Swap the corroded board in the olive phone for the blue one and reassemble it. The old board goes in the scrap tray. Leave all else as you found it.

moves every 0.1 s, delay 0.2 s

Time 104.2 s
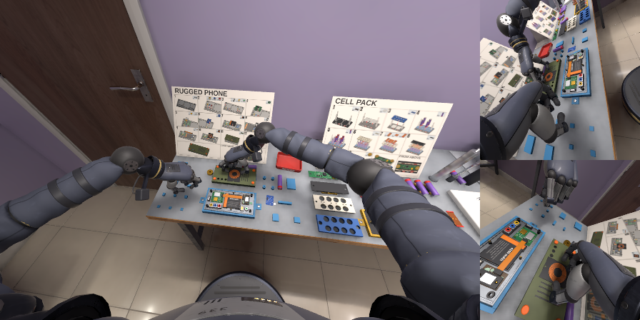C550 R493642352499599485401501515029t516516610i516577609m506544573r490540565l478539558e577585308 L452632327500600500408500461007t517469606i518437607m506457574r490460566l479461559e372584265 E500550

R506497453504516494500t501507499i501495500 L515504500499488498500
R505502456503515494500i501495500 L518506501498485498500
R504504460503514495500t500504500i500499500 L517506501498483497500
R503506469502511496500t499496499i500496498m500500499r500500499l500500499 L516505501498483497500
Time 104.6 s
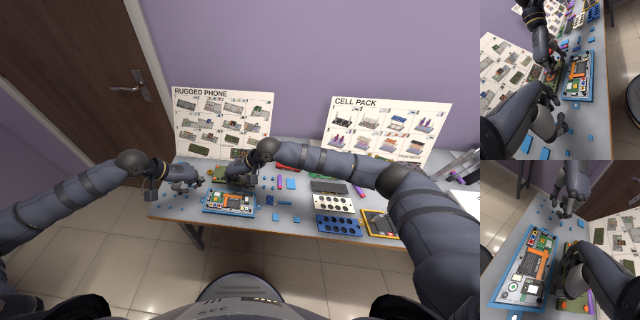C550 R496638333505599491407508536010t518528607i518564608m506544574r490540566l478539559e590583304 L456633328502600499413501450007t517469606i518437607m506457574r490460566l479461559e373586266 E500550

R502507477502507497500t500499500i500498500m499500500r501500500l501500500 L515505501498483497500
R502509486501504498500t500502500m500500501 L514504501498483497500
R501509492500503499500m500500501r500500501l500500501e499503499 L513505501498483497500
R500506497t500503500 L513504501498483498500
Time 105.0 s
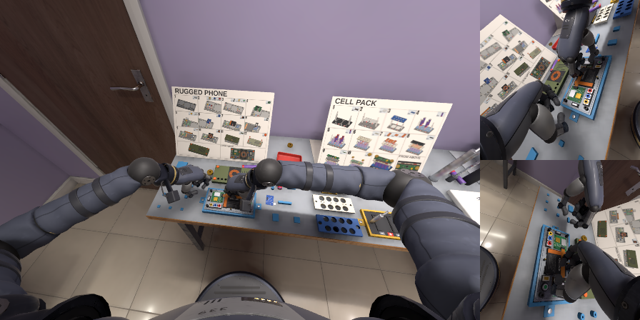C550 R497641321509599494414511549009t517528606i518561608m506543574r490540566l479539559e594586300 L463635328507600497428503430007t517469606i518437607m506457574r490460566l479461559e376592267 E500550

Rt500501499i500497499m500500499r499500499l500500499 L514504500498482498500
Rt500502500i500499500m500501500r499500500l501500500 L514505500498482497500
Rt500501499i500498499m500500499r500500499 L514505500498483497500
Rt500501500i500501500m500500501r500500501 L514505500498483498500
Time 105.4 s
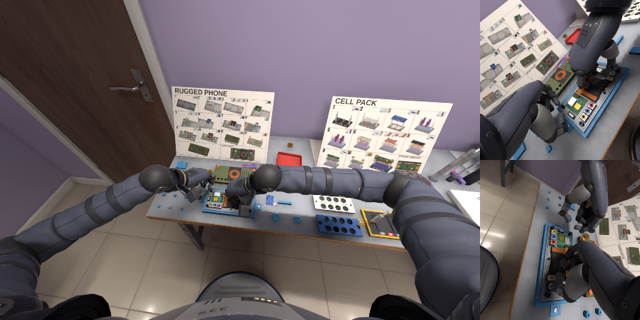C550 R497643319510599494415511551005t517532606i518560608m506543574r490540566l479539559e594587300 L469637328512599496449503414007t517469606i518437607m506457574r490460566l479461559e382599267 E500550

L515505501498483498500
L516505501498484498500
L516505500498485498500
L514505500499488498500
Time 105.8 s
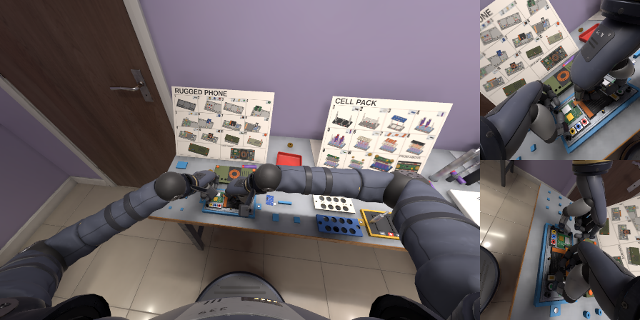C550 R497643320510599494415512551004t517533606i518561608m506543574r490540566l479539560e593587300 L475639329517599496472501404007t517469606i518437607m506457574r490460566l479461559e390608267 E500550

L511504500499491499500
L506502500
L503500500500499500500
hold
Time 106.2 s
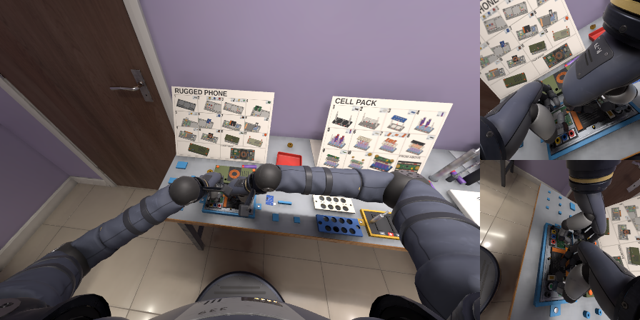C550 R497643320510599494415512551004t517533606i518561608m506543575r490540567l479539560e593587300 L481641329520598497488500401007t517469606i518437607m506457574r490460566l479461559e398614268 E500550

L500500500
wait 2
R500504500t500504500i500495500 L499502500
R500508500500500499500 L499505499
R499509499i501495500 L499507499
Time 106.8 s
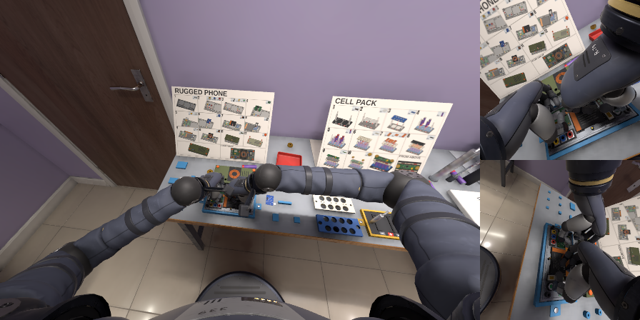C550 R497643320510599494415512551004t517533606i518561608m506543575r490540567l479539560e593587300 L481641329520598498488500401007t517469606i518437607m506457574r490460566l479461559e399615268 E500550

R500509500501501499500t500502500i500495500 L500507500
R500512499 L500507500
R501514498t500502500i500498502 L500506500
Rt500503500
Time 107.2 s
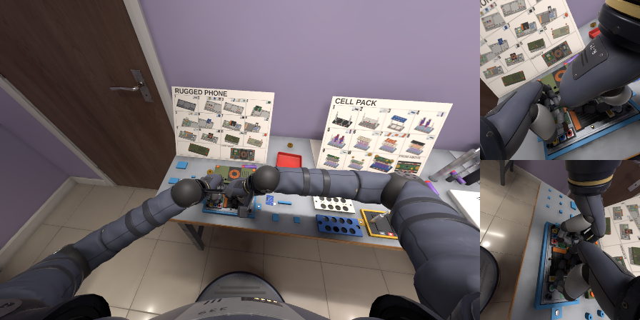C550 R497645320510599495415511551000t517537606i519553606m506543574r490540567l479539560e593588300 L481644329520598498488500401007t517469606i518437607m506457574r490460566l479461559e399615267 E500550

hold
Rt500504501
hold
Lt500496501i500504501
R503514497t500501500i499502502
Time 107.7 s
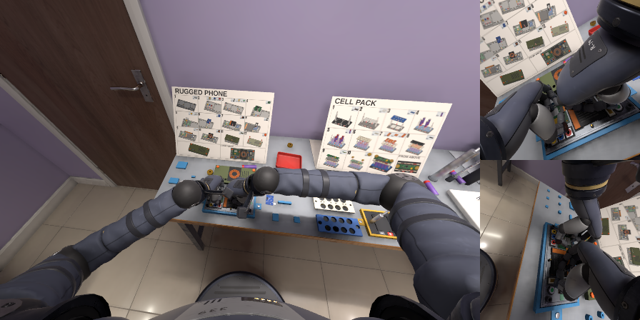C549 R496645321509600496415510552000t517539606i520551605m506543574r490540567l479539560e592589300 L481645329520598498488500401007t517468606i518437607m506457574r490460566l479461559e399616267 E500550

Rt501501499i500500501m500500499r500500499l500500499 L500501501t500496500i501505500
Rt501504498i500498500m500500497r500500497l500500497 Lt500501500i501506500
Lt501499498i501505498
Rm500500497r500500497l501500497 Lt500498498m500500499r500500499l500500499
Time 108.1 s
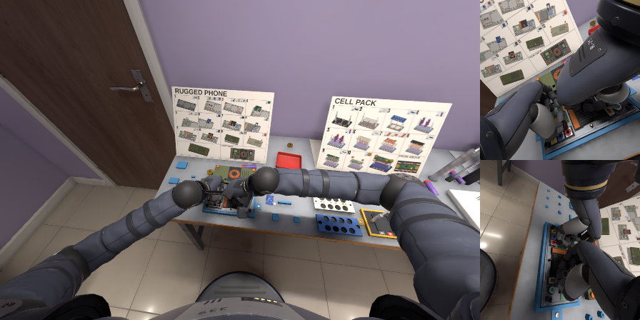C549 R496645321509600496415510552000t517539606i520551605m506543574r490540566l479539559e592589300 L481645329520598498488500401002t517465607i518441609m506457574r490460566l479461559e399616267 E500550

Rm500500497r500500497 Lt500495498i500504497m500500498r500500498
Rm500500497r500500497l501500498 Ll500500498
Rm500500497r500500497l500500498 Li501505497m500500498
Rm500500497l500500498 Lt500494498i501506497m500500498r500499499
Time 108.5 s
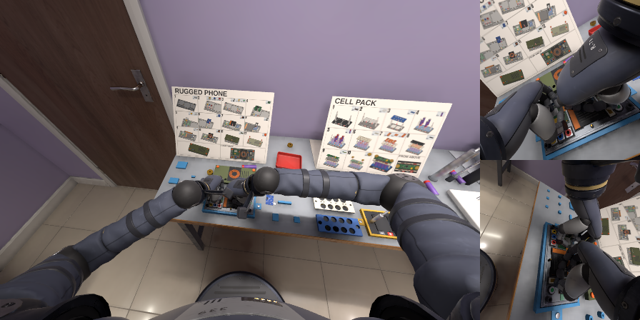C549 R496645321508600496415509552000t517539605i520551605m507544570r490540562l479539556e592589300 L481645329520598498488500401002t518466606i518442608m506457573r490460564l478461558e399616267 E500550

Rm500500497r500501497l500500498 Lt501494497i502507496m500500498r500499498l501499498
Rm500500497l500501498 Lt501493497i502508496m500500497r500499498
Rm500500497r500501498 Lr500500497l500499498
Rm500501498r500501498l500501499 Lt501492496i501509495m500500498r500499498l500499498
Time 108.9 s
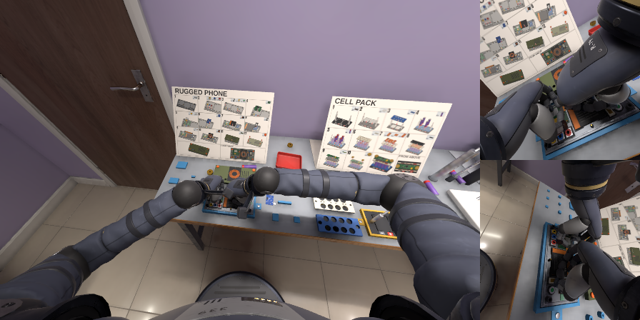C549 R496645321508600496415509552000t517539605i520551605m507544566r490540559l479540553e593589300 L481645329520598498488500401001t518466606i519442608m507457570r490459562l479460556e399616267 E500550

Rm500501498l500501499
Rr500501499 Lt500491495i501510494m500499498r499499498l500500499
Rr500502499l500501499
Lt501489495i502511494m500499498r500500498l500500499
hold
Lt502488494i503512493m500500498l500499499
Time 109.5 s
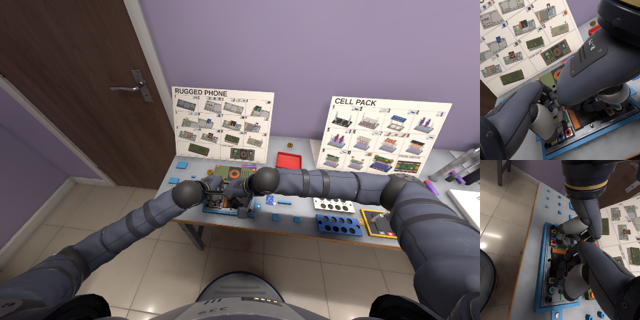C549 R496645321508600496415509552000t517539605i520551605m507545563r490543556l478542551e593589300 L481645329520598498488500401002t517466606i518442608m507455566r490458559l478459554e399616267 E500550

Li503513492r500499499l500499499
Lt501487493i501514491
Li499514491
Lt501486492i500515491
Lt501485492i500515490m500500501r500500501l501501500
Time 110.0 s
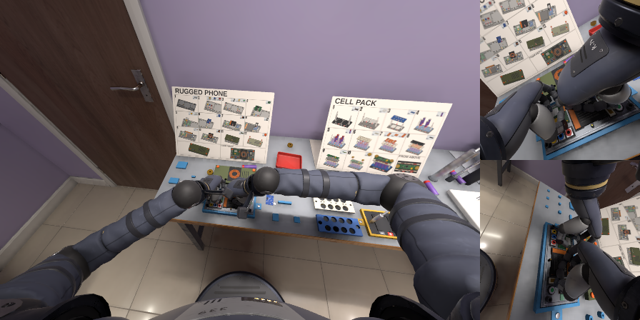C549 R496645321508600496415509552000t517539605i520551605m507545563r490543556l478542551e593589300 L481645329520598498488500401002t518465607i521442609m507455564r490457557l478458552e399616267 E500550

Lt502485491i501516490r500501501l501501501
Lt503484490i502516489
Li503517489
Lt503485491i502515490m500500499r500499498l500499499
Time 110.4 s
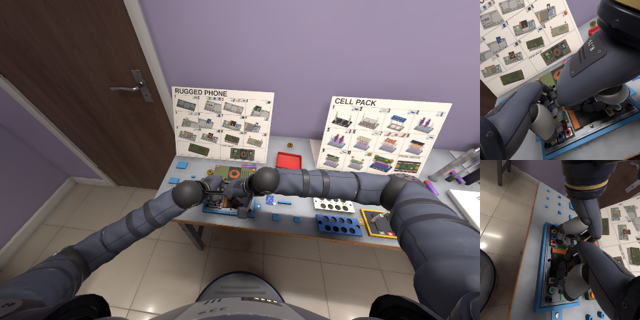C549 R496645321508600496415509552000t517539605i520551605m507545563r490543556l478542551e592589300 L481645329520598498488500401002t517465607i519442609m507455565r490458558l479459553e399616267 E500550

Lt504484490i503516489m500500498l500499498
Lt504482489i503518488
L500500501t504481488i503519487
L499498501m500500501
L499497501t504480487i504519486r499500501l500500501
Lt504479487i504520486
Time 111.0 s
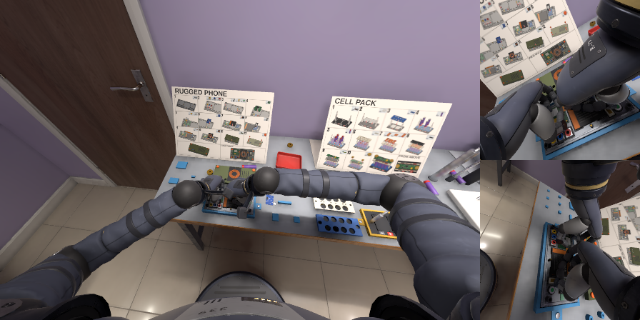C549 R496645321508600496415509552000t517539605i520551605m507545563r490543556l478542551e592589300 L481645329520598498488500401002t517465607i519442609m507455563r490457557l478458551e399616267 E500550

Lt504479486i504520485
L500499501t504478486
Lt504478485i505521484r500500499
L500501501t502488493i502512493
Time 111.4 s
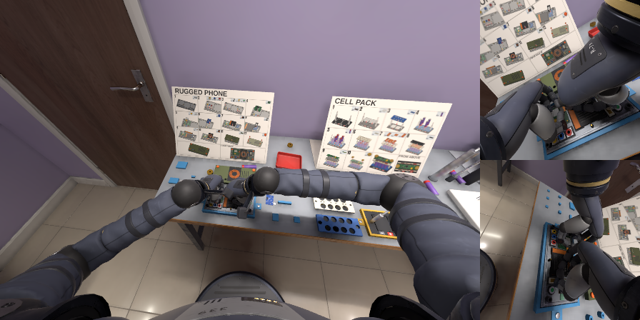C549 R496645321508600496415509552000t517539605i520551605m507545563r490543556l478542551e593589300 L481644329520598498487500401002t517466607i518442609m507455564r490457558l478458552e399616267 E500550

L500503501t499500500i500501500r500500501
Lt500502500i500498500r500500501
L500502501t500503500i500497500
Lt500504500i499494500
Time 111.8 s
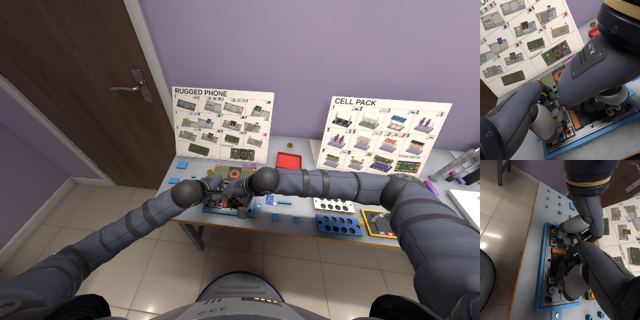C549 R496645321508600496415509552000t517539605i520551605m507545563r490543556l478542551e593589300 L481644329520598498488500401002t517466607i518442609m507455564r490457557l478458552e399616267 E500550

L500501501t500502500m500501505r500502503l501502503
Li500498499m500500506r500502504l500501503
Lm500500506r500500502l501502503
Lm500500505r500500502l501502503
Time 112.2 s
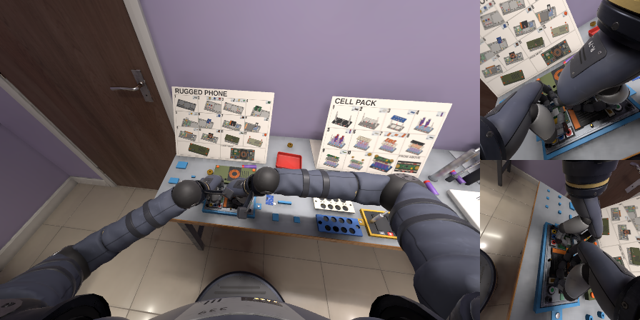C549 R496645321508600496415509552000t517539605i520551605m507545563r490543556l478542551e593589300 L481645329520598498488500401008t517469607i518437609m507456566r490458559l478459553e399616267 E500550

Lr500500502l501501503
hold
L500501502m500500501r500500502l500500502
Lr500500502
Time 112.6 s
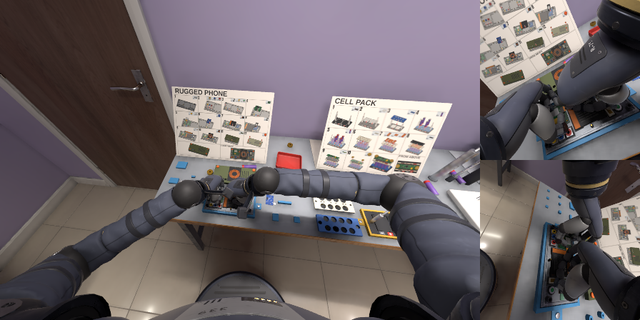C549 R496645321508600496415509552000t517539605i520551605m507545563r490543556l478542551e593589300 L481645329520598498488500401008t517469607i518437608m507456573r490459563l479461558e399616267 E500550

Lr500500502l500500501
hold
Lr500501501
R503512497i500499501r499500500 L500500501
R503508497t501501499i500502501m500500502r499499502l500499501 L500496501
R503503497t500497500i499506502m500499507r500499504l501498505 L499492501500501500500
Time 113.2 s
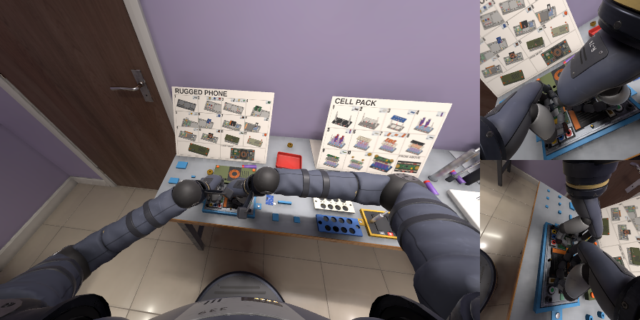C549 R496645321508600496415509552000t517539605i520551605m507545563r490543556l478542551e593589300 L481645329520598498488500401008t517469607i518437608m507456574r490459566l478461559e399616267 E500550

R503497498t500494501i498509503r501497507l500499505 L494491502501507501500
R502493498t500494501i499509503m499499508r500498507l501498507 L488493502502514502500e478481504
R500494500i499507502r500499505 L486494502502517502500
R499497500i500502500 L487495502502518503500
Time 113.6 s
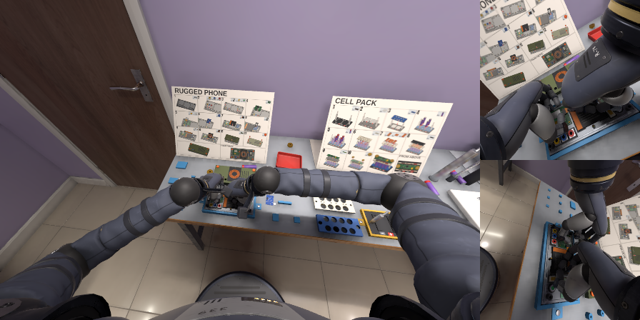C550 R497645320510599495415511552000t518538605i519554606m507544567r490542559l478540554e593588299 L480642329520598498486500401008t517469607i518437608m507456574r490460566l478461559e397614267 E500550

Rm500500502r500500502 L488496502502518503500
R500500500500501500500i500499500r500500501 L489496502502517503500
R498499502501507501500 L490496502502517502500
R496499504502514501500 L490497501502518502500
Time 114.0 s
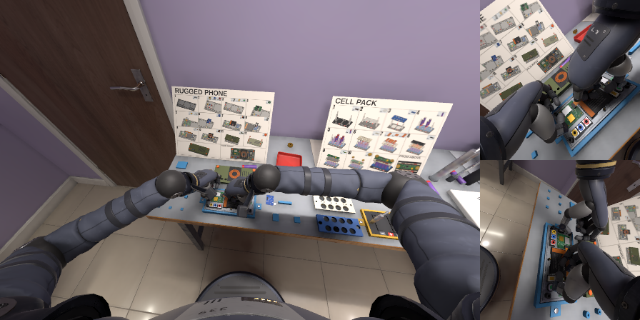C550 R497643320511599494415512552004t518533606i518562608m506543573r490540565l479539559e593587300 L475640330515599497462502408008t517469607i518437608m507456574r490460566l478461559e388605269 E500550

R495499505502517501500 L490497501502518503500
R496499505502517501500 L490496502502517503500
R497499504503517501500 L491496501502517503500
R497499503503517501500 L490496501502518503500
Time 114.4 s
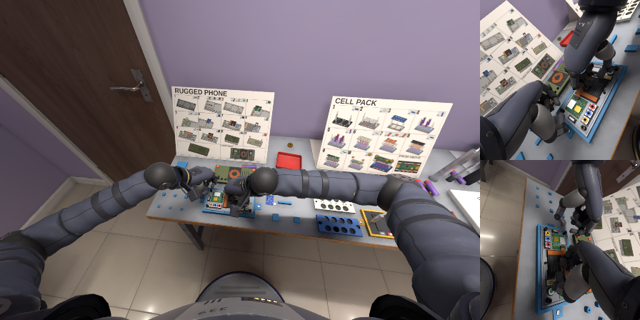C550 R496642321508599495425510565004t518533606i518562608m506543574r490540566l479539559e591590300 L470638330509600496437503423008t517469607i518437608m507456574r490460566l478461559e382598270 E500550

R497499503503517501500e490508500 L489496501502518502500
R497499503502517501500 L488496502502518502500
R497500503502517501500 L487495502502518503500
R497499503503517501500 L486495502502516503500
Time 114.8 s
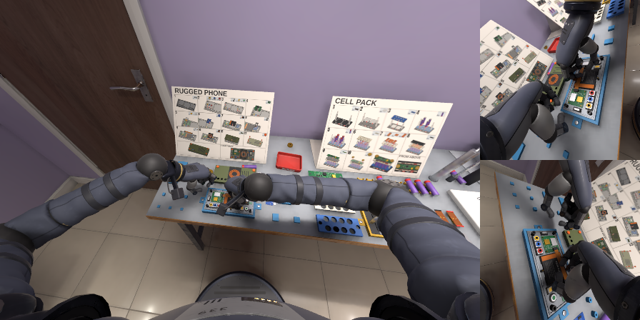C550 R494642323506600497443506582004t518533606i518562608m506543574r490540566l479539559e587595299 L465636331504600498419502442008t517469607i518437608m507456574r490460566l478461559e379592272 E500550

R497499503503517501500 L491497501501510502500
R497499503502517501500
R497499503502517501500
R497499503503517501500
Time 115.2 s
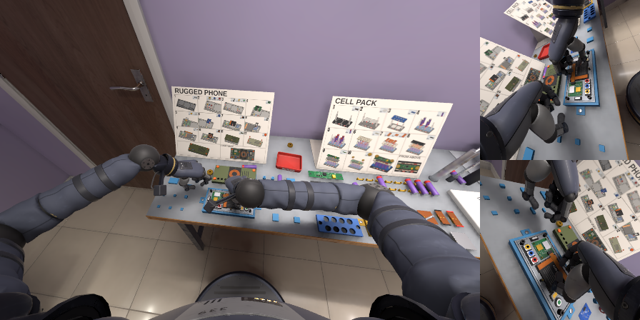C550 R493641324503600499466502594004t518533606i518562608m506543574r490540566l479539559e581599298 L460634332500600500408500461008t517469607i518437608m507456574r490460566l478461559e377588272 E500550

R496499503503517501500
R496500504502517501500e481506501
R496499504502517501500
R496498505503516500500
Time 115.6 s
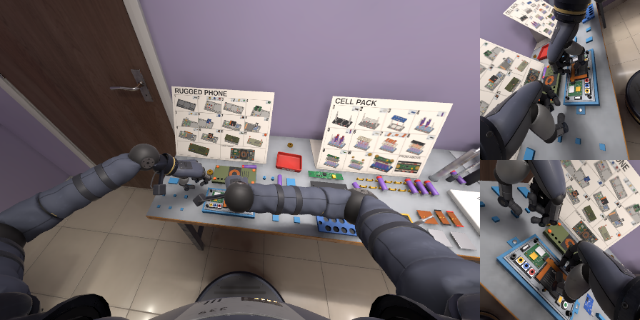C550 R491641326501600502491498600004t518533606i518562608m506543574r490540566l479539559e574603297 L460634332500600500408500461008t517469607i518437608m507456574r490460566l478461559e377588273 E500550

R497499503502510500500
hold
hold
hold
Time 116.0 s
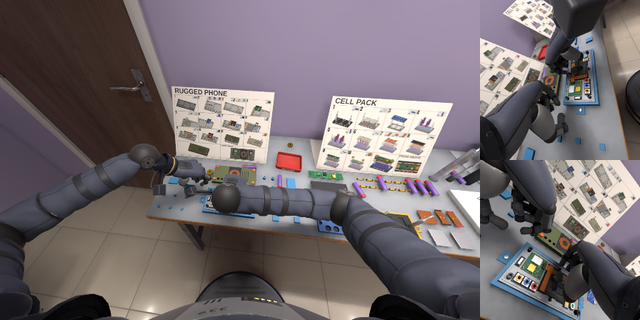C550 R490640327501600505512495599004t518533606i518562608m506543574r490540566l479539559e567605298 L460634332500600500408500461008t517469607i518437608m507456574r490460566l478461559e377588273 E500550

hold
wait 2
L500500499
hold
L500500499
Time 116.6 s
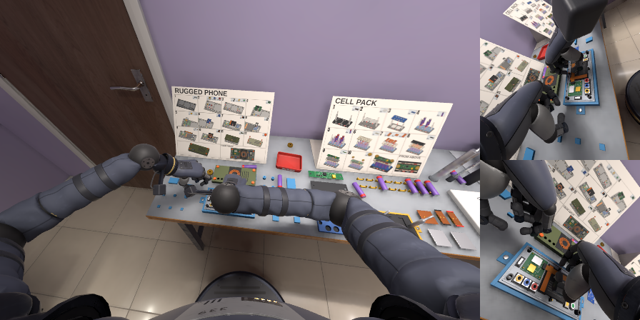C550 R490640328501600505512495599004t518533606i518562608m506543574r490540566l479539559e567605298 L460634332500600500408500461008t517469607i518437608m507456574r490460566l478461559e377588273 E500550

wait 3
R500503499
R500505499500499500500
R501507500
R501506500500499501500
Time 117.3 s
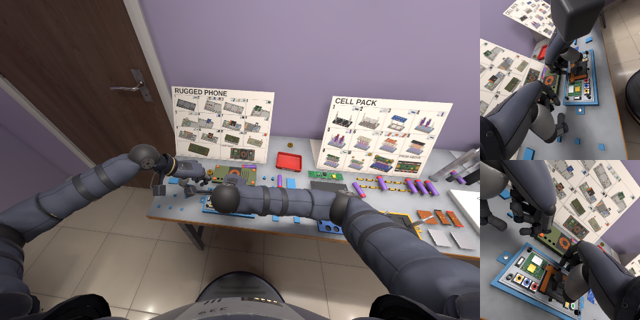C550 R490641328501600505512495599004t518533606i518562608m506543574r490540566l479539559e567606297 L460634332500600500408500461008t517469607i518437608m507456574r490460566l478461559e377588272 E500550

R501506500500499501500
R500505499500498501500
R500504499
hold
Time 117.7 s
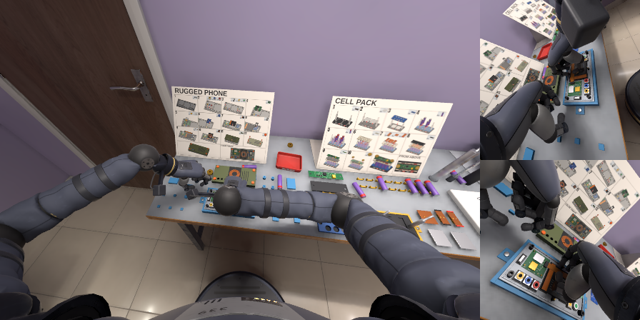C550 R490643327500600505511495599004t518533606i518562608m506543574r490540566l479539559e568606296 L460634332500600500408500461008t517469607i518437608m507456574r490460566l478461559e377588272 E500550

hold
Rt500504500i500495500
hold
Ri501495500
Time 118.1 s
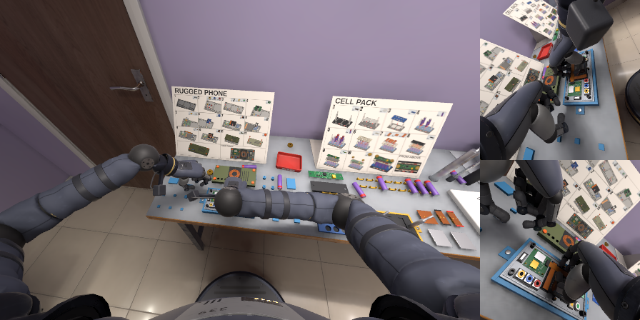C550 R490645327500600505509495599004t518533606i518562608m506543574r490540566l479539559e569607296 L460634332500600500408500461008t517469607i518437608m507456574r490460566l478461559e377588272 E500550

Rt500502500i501495500
Rt500498500i500499499
Rt500501498i500497497m500501498r500501498l500501499
Rm500500497r500500497l501500497
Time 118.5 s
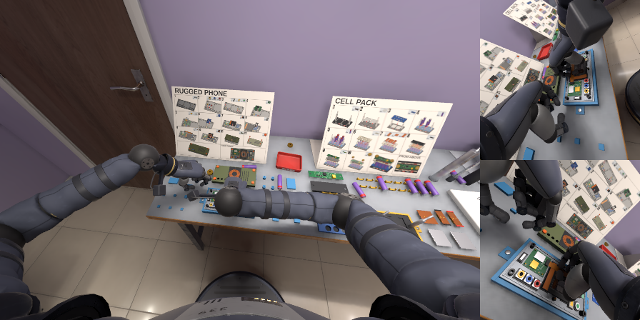C550 R490644327500600505510495599000t518536607i519557609m506543574r490540566l479539559e569607296 L460634332500600500408500461008t517469607i518437608m507456574r490460566l478461559e377588272 E500550

Rt501503498i501496498m500500497r500500497l501500497
Rm500500497r500500497l501500497
Rt500503499m500500497r500500497
Rm500500497r500500497l500500498
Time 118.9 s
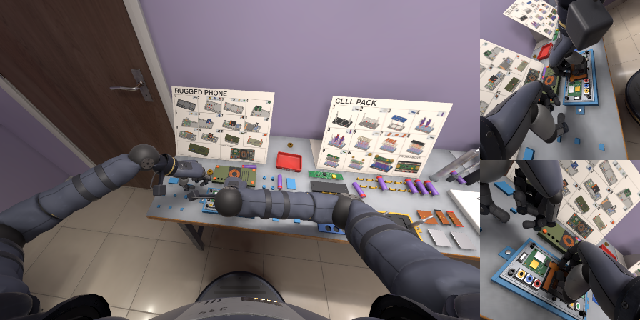C550 R490645327500600505510495599000t518535605i519556607m506543571r490540563l479539557e569607296 L460634332500600500408500461008t517469607i518437608m507456574r490460566l478461559e377588272 E500550

Rm500500497r500500497l500500498
R500498500
R500495500m500500497r500501498l500501499
R500491500
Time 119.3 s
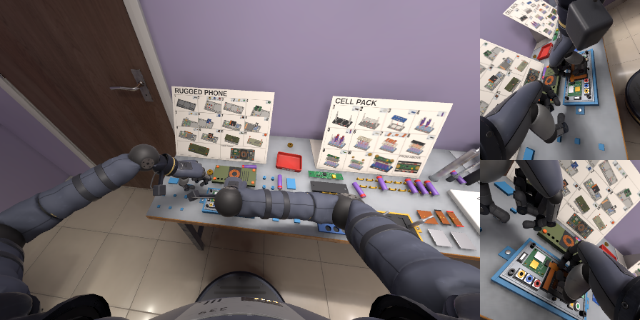C550 R490645327500600505510495599000t518535606i519556608m506543568r490540560l479539554e569607296 L460634332500600500408500461008t517469607i518437608m507456574r490460566l478461559e377588272 E500550

R500489500
R500492500m500501499r499501499l500501499
R500496500
hold
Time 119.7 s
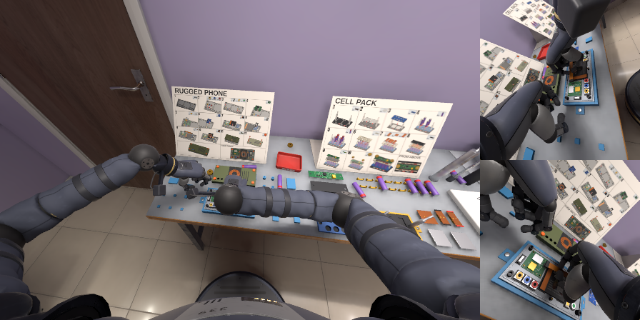C550 R490641327500600505510495599000t517535606i519556608m506544565r490541558l479540553e568606297 L460634332500600500408500461008t517469607i518437608m507456574r490460566l478461559e377588272 E500550

hold
hold
R504495509
R509491520499501499500e507489507
R515491533e511485509
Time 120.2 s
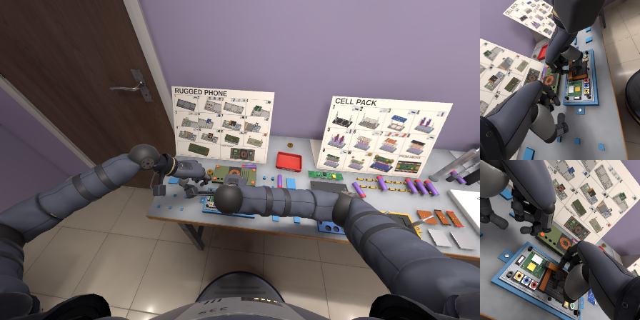C550 R490640327500600505510495599000t517535606i519556608m506544564r490542557l478541552e568606297 L460634332500600500408500461008t517469607i518437608m507456574r490460566l478461559e377588272 E500550

R520494543500502499500e515485508 L500500500
R525497547500502500500e517486506
R530497543499502500500e519487503
R539499523499503499500e528491496
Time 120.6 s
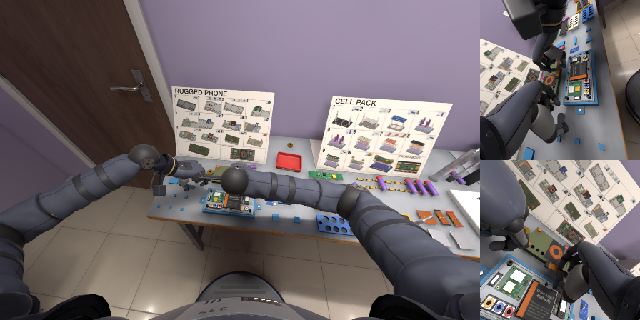C550 R495638338501600504511496599000t517535606i519556608m506544564r490542557l478541552e572601300 L460635332500600500408500461008t517469607i518437608m507456574r490460566l478461559e377588272 E500550

R546500499499503499500e538495488
R546501478
R542501465500502499500
R538502458
